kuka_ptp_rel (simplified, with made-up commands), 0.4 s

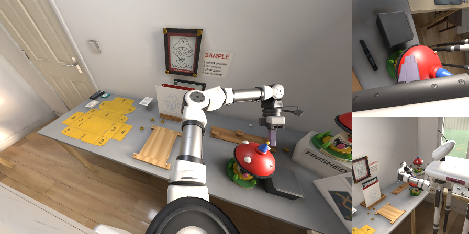R joints -16 100 95 77 40 92 30, 670 -287 978, -58 -25 -77, -81 8 58, 0. Torso joints 619. Base. Head 18 43. Camera 249 25 1416, 70 23 -68, 31 -95 0

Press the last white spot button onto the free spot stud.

PTP_REL {A1 1.24, A2 0.89, A3 -0.40, A4 -3.28, A5 -0.54, A6 2.00, A7 0.55}
GRIP(38.0)
